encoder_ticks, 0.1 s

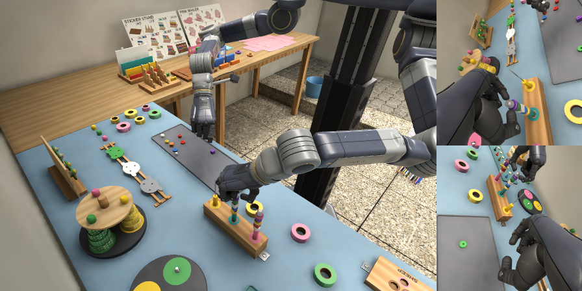R joints 64 68 -95 102 77 -52 -15, 472 -162 943, 2 2 -100, 63 78 3, 11, tips 17 28 106, 18 65 108, 7 43 74, -10 40 66, -21 39 60. L joints 29 64 -71 65 83 -64 -42, 585 72 942, 1 -2 -100, -38 93 -2, 9, tips 18 -30 106, 17 -65 108, 7 -44 73, -10 -40 64, -22 -40 57. Torso joints 630. Base. Camera 907 356 1444, -53 -58 -62, -74 67 0
2774,2826,964,3210,2925,1458,1876,11,17,28,106,18,65,108,7,43,74,-10,40,66,-21,39,60,2375,2777,1236,2791,2992,1316,1574,9,18,-30,106,17,-65,108,7,-44,73,-10,-40,64,-22,-40,57,630,0,0,2048

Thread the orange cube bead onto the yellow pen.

2774,2825,963,3208,2924,1459,1875,11,17,29,106,18,65,108,7,43,74,-10,40,66,-21,39,59,2403,2716,1243,2920,2739,1353,1938,10,17,-29,106,17,-65,108,7,-44,74,-10,-40,65,-22,-40,58,631,0,0,2048
